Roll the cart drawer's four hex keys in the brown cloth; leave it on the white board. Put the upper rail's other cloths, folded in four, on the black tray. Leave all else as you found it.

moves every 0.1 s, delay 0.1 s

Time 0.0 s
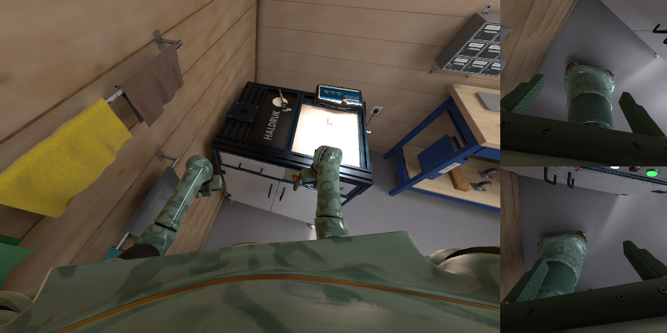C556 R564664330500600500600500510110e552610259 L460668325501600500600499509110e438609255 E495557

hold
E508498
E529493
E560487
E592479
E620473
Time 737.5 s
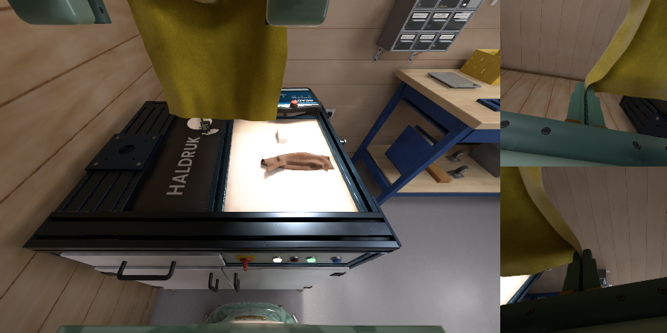C548 R509497330501515599500401515002e579495293 L459497330501515599500599485002e390511284 E500549

R478530515488500500500 L477530515488500500500
R478530515489500500500 L477530515488500500500
R479530515490499501500 L479530515489500500500
R487528513490499501500 L487529514490500500500
R497526511491500500500 L496527512491500500500
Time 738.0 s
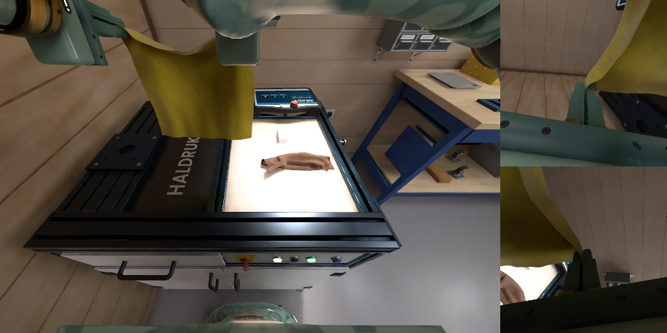C548 R497514340501536593500407536002e568504300 L447514340501536593500593464002e381525279 E500549

R501526510492500500500 L501526510492499500500
R501526510493499500500 L501526510492499500500
R500526511493499500500 L500526511492500500500
R500526511492500500500e500523507 L500527510492501500500
R501526510492500500500e499522506 L501526510492500500500
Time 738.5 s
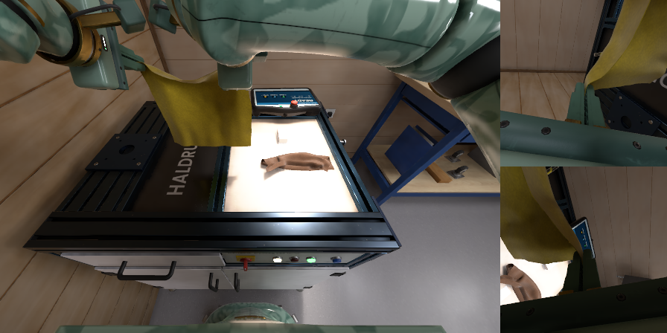C548 R496529346500550586500414550002e567514304 L446530346500551586500586449002e381530280 E500549

R500525510493500500500 L501524510493500500500
R500519509494500500500 L500519509495500500500
R500514507496500500500 L499514507496500500500
R500511507497500501500 L500512507497500500500
R501511508497500501500 L501511507497500500500
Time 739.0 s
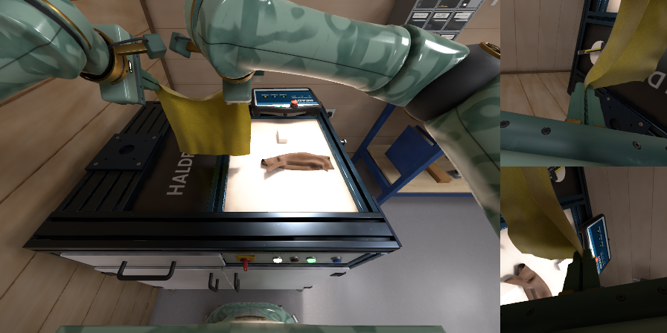C548 R496541351501561580500420561002e567523306 L446542352500560580500580440002e383535282 E500549

R501511508498500500500 L501511508497500500500
R500511508498500500500 L500511508497500500500
R499511509497500500500 L500511509497500500500
R500511511497500500500 L500512511498500500500
R500512511498499500500 L500512511498500500500
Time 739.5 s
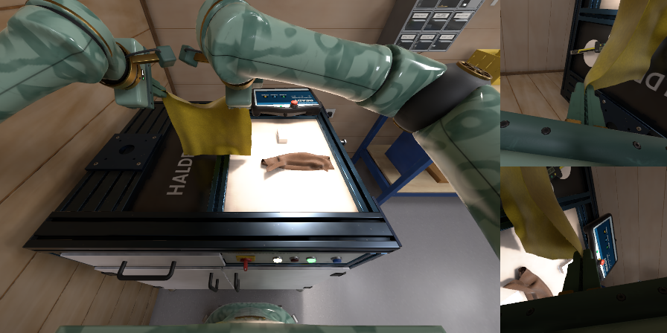C548 R496548357501565576500424565002e566528307 L446548357500565576500576435002e385537285 E500549

R500512511499499500500 L500511511498500500500
R501511511499500500500 L500511511
R501511511499500500500 L500512511499500500500
R500512512499500500500 L500512511499500500500
R500512512 L500512511
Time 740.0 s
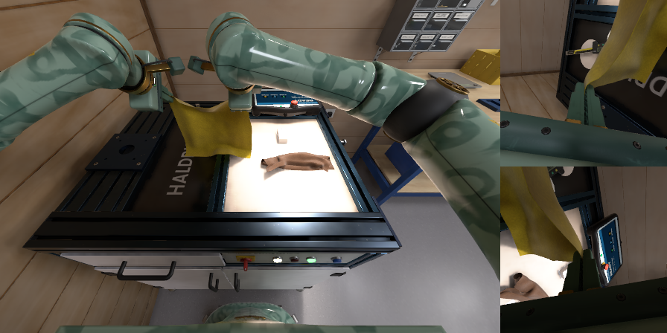C548 R496555363500567574500426567002e565533307 L446555363500567574499574433002e387541287 E500549

R500511511499500500500 L500512512499500500500
R500511511 L500511511
R500511511 L500511511
R500511511499500501500 L500511511499500500500
R500512511 L501512511
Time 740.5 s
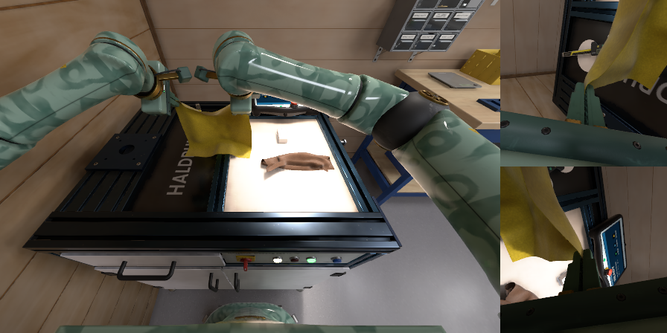C548 R496562370501569573500427569002e563538307 L446562370500569573500573431002e390545289 E500549

R500512512 L500512511
R500511512500500500500 L500511511500500500500
R500511511499500500500 L500511511499500500500
R500511511 L500512511
R501510510 L500511511499500500500
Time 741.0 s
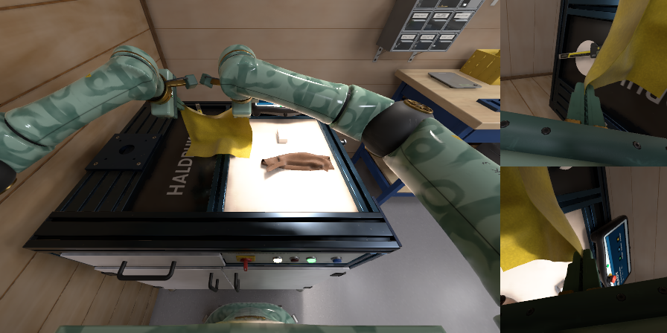C548 R496569377501570571500429570002e561541307 L446569377500570571500571430002e393548291 E500549

R501506506500500500500 L500506506
hold
hold
L500499499
hold
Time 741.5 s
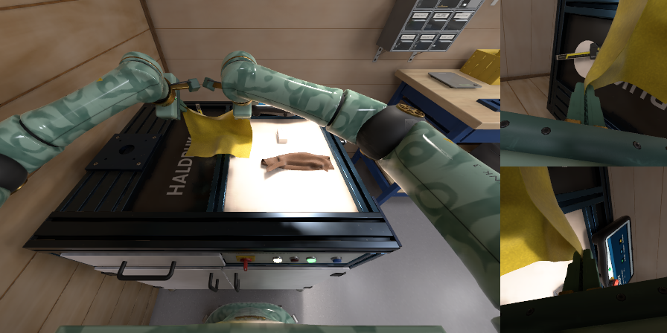C548 R496572380501571571500429571002e560543307 L446572380500571571499571429002e395549292 E500549

hold
L501499499
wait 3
R501506496499500500500 L500506497
R501514493 L500514494499501500500
R501518492499501500500 L500518493
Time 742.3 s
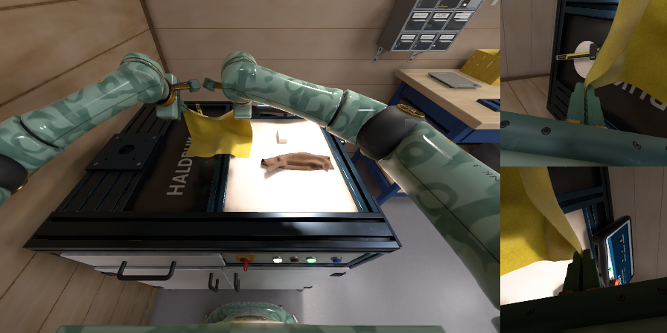C548 R497573379501571570500430571002e560543307 L446573380500571571500571429002e395550292 E500549

R500517491498501500500 L500517493499501500500
R500515488498501500500 L501515489498501500500
R500512484498501500500 L500512486498501500500
R501511483498501500500 L500511484498501500500
R500512483497501500500 L500511484497501500500
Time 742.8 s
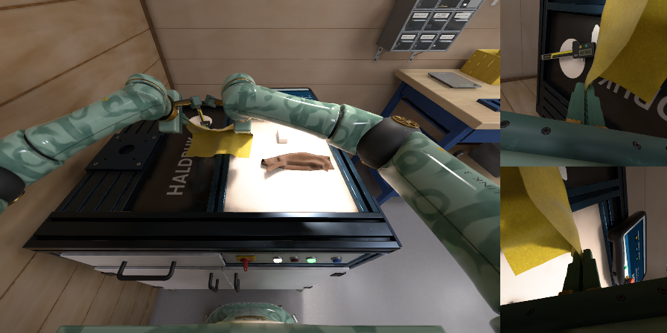C548 R497582373502573569501431573002e562548306 L446582374502573569498569427002e392553289 E500549

R500512486 L500511488
R500511489498501500500 L500512490498501500500
R500512489498501500500 L500512490498501500500
R500512489498501500500 L500511491498501500500
R501511490498501500500 L500511491
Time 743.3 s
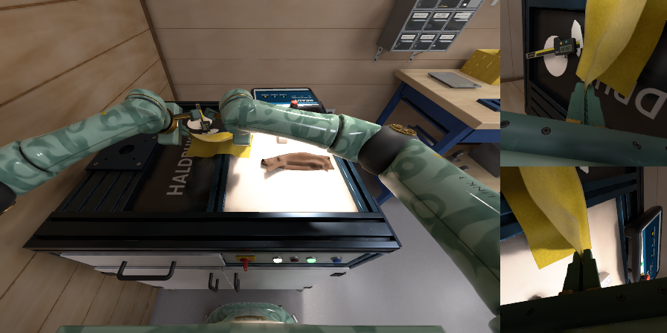C548 R497588367503575566503434575002e564552306 L446588368503575566497566425002e389556286 E500549

R500511490 L500512491498500500500
R500512492498500500500 L501512493498500500500
R500512494 L501511495
R500511496498500500500 L500511495498500500500
R500511496 L500511495
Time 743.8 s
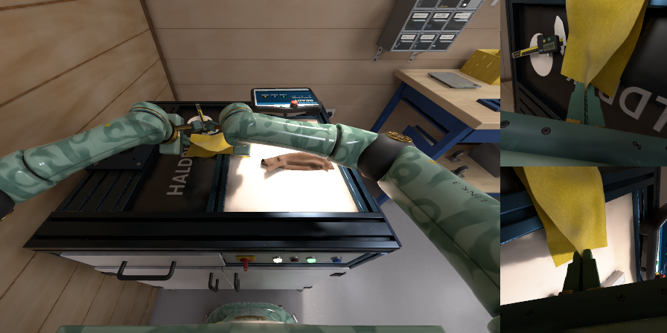C548 R497595362503577563503436577002e564555305 L446595364503577564496564423002e388558284 E500549

R500511495498500500500 L500511496499500500500
R500510496 L500510496499500500500
R500506498 L500506497
L500502499
hold
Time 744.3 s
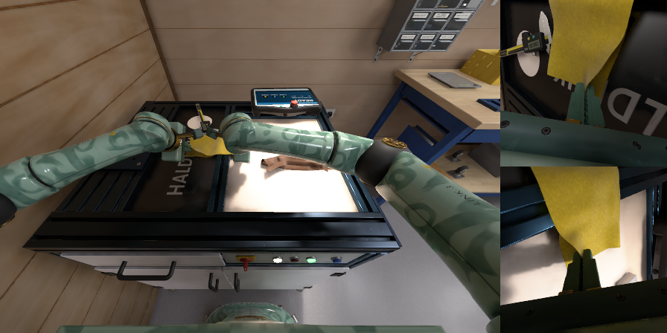C548 R497601360503579561503438579002e564558304 L446601362503579562497562421002e388560283 E500549

hold
hold
R501502499 L499503500
R502505499500500500507 L497505500500501500507
R502503500 L498503501
R501499502500500500506 L500499502500500500505
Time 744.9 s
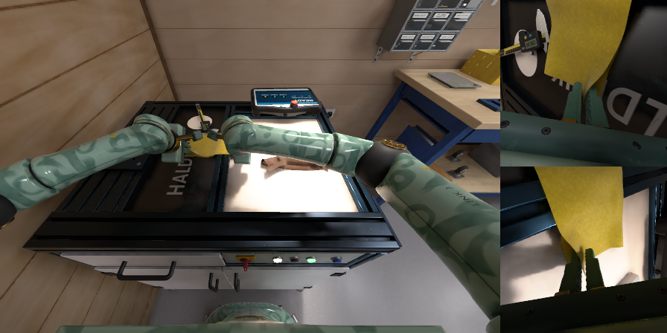C548 R497602360503579561503439579008e565559304 L445603363504579562496562421007e388561282 E500549

R500497503 L500498502
R500497502500500500506 L500498502500500500507
R500497502 L500497503
R500497501 L500497502
R500496496 L500496497
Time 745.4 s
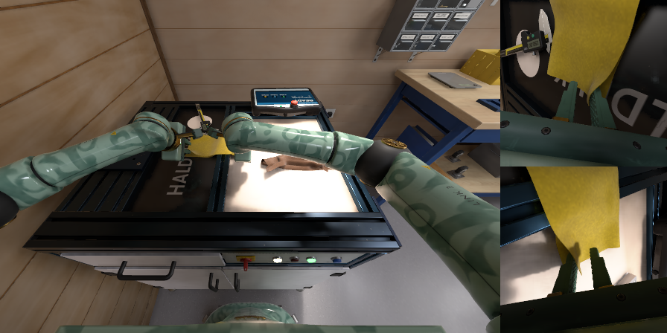C548 R497601361503579561503439579020e564558304 L445602364504579562496562421020e388561283 E500549

R500496491 L500495491
R500496489e503496501 L500495488
R500496488 L500496488
R500496488 L500497488
R500495489500500500503 L500495489499500500503
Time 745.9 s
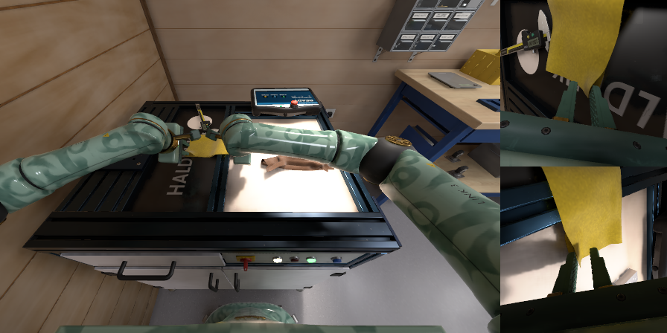C548 R497599356503579561503438579020e566557305 L445600359504579562496562422020e386560281 E500549

R499489491 L499489490
R499482492 L499482492
R500480492 L500479493
R500481493 L500481494
R500488496 L500488496
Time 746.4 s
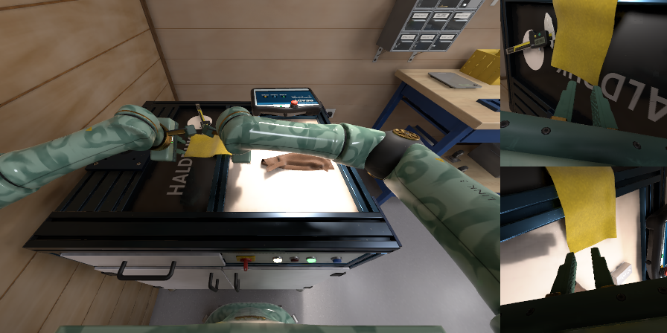C548 R497593352503579562503438579023e567554305 L445593355504579561496561421023e384556280 E500549

hold
R500499500
hold
R501499499 L502499500500499500503
R507498495 L508499502498493499500
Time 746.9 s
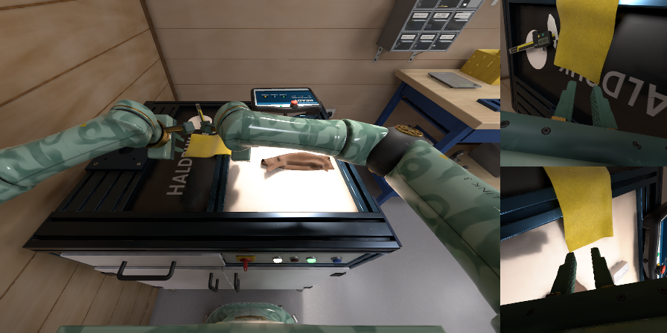C548 R497589351503579562503438579023e567552306 L445590354503579561496561421023e383555280 E500549

R513497492500499500503 L514500505495488498500
R516496491 L518499506493486498500
R516496491501500500500 L519498505493486498505
R515496491501499500500 L518499504493486498500
R515496490 L518499505493486498500
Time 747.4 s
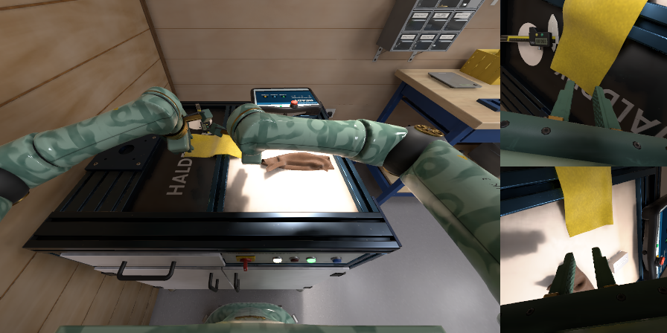C548 R504588347502578563502437578026e574551305 L453590357493585552517552416028e394554290 E500549

R516496490 L518498505493486497500
R516496491501500500500 L518498505494486497500
R515496491501499499500 L518499505494486498500
R515496490 L519499504493486498503
R516496490500500500500 L519498504493486497500
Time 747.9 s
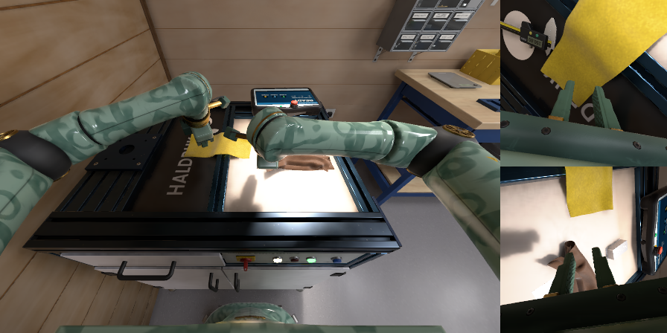C548 R512586342501577564501436577026e583550303 L463590360485592537542540418029e409549300 E500549

R516496491501499500500 L519498505493486497500
R515496491 L519498505494486498500
R515496491 L519499504494486498500
R514495491501500500500 L518503503496485496500
R513495490 L518507503498485495503
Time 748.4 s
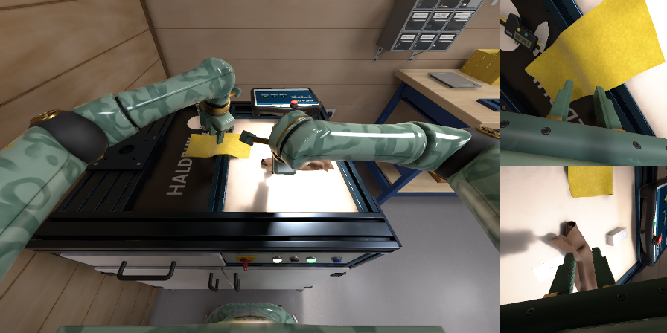C548 R521584337500576564500436576026e592548300 L474589362482596520565527429031e426544306 E500549

R512495490502500500500 L519509503498485495500
R512495490 L519509503498484495500
R512495490502500500500 L519509503498484495500
R512495490 L519508503499484495500
R512495490502500499500 L519508503499484495500
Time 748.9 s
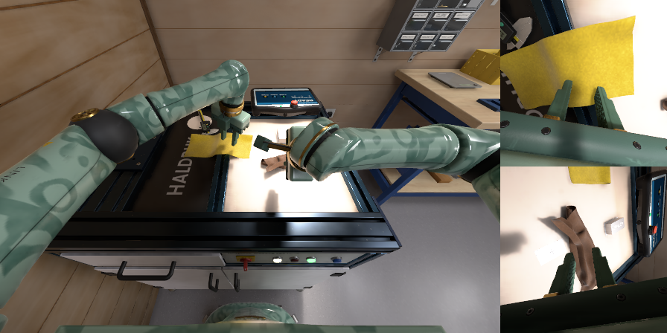C548 R528581332500574567500433574026e599547297 L484595364486598510586517452034e439544307 E500549

R512495490 L519509503499485495503
R512495490501500500500 L519509504498485495500
R512495491502500500503 L520509504498484494500
R512495491502501500500 L520509504499484494500
R511496491502501500500 L518508503499485496500
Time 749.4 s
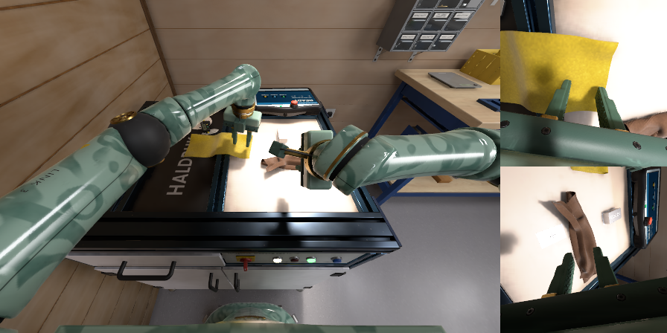C548 R534578327500572570500430572029e606545293 L495600366494600503598507480037e454545306 E500549

R507497494 L511504502500491498500
R502499497
hold
hold
hold
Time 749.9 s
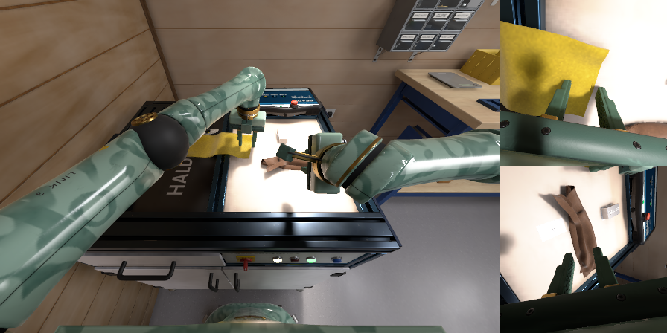C548 R537577325501571571500429571029e609544291 L499601367496600502600504491037e464544304 E500549

hold
L500503499
L499506499
L499507500
L500506500
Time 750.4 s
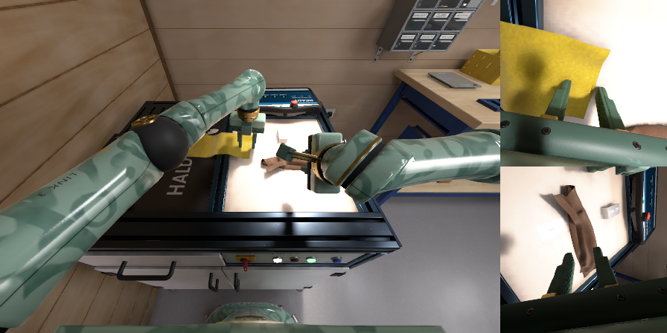C548 R537577325501571571500429571029e609544291 L499603367496600502599504491037e463545304 E500549

hold
hold
hold
hold
L500502500500500502500
L499502499500500504495
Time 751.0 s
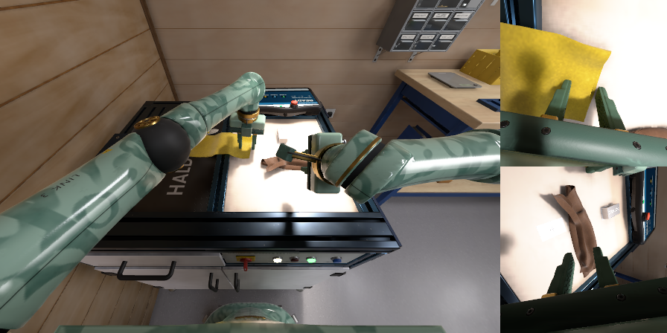C548 R537577325501571571500429571029e609544291 L499604367496600502599504491037e464546304 E500549

L498502499500500504500
L497502500500500503497
hold
L496503500500500502496
L495503500
